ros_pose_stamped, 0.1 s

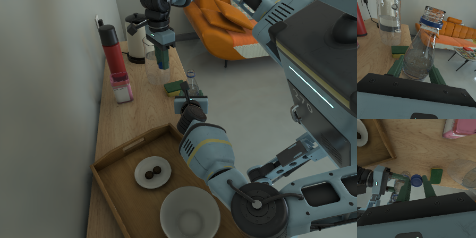R 495 -307 227, 1 0 -100, 39 -92 0, 30. L 405 -263 110, -21 -94 -25, -98 22 0, 59. Camera 548 367 615, -10 -71 -70, -98 19 -5
right_pose: {position: {x: 0.4951, y: -0.3073, z: 0.2274}, orientation: {x: -0.980, y: -0.199, z: -0.005, w: 0.000}}
right_gripper: {position: 0.0303}
left_pose: {position: {x: 0.4047, y: -0.2630, z: 0.1102}, orientation: {x: 0.494, y: -0.618, z: 0.382, w: 0.477}}
left_gripper: {position: 0.0588}

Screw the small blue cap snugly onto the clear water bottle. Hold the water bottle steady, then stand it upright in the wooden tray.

right_pose: {position: {x: 0.4613, y: -0.2870, z: 0.2461}, orientation: {x: -0.972, y: -0.235, z: 0.000, w: 0.000}}
right_gripper: {position: 0.0000}
left_pose: {position: {x: 0.4045, y: -0.2628, z: 0.1101}, orientation: {x: 0.494, y: -0.618, z: 0.382, w: 0.477}}
left_gripper: {position: 0.0494}
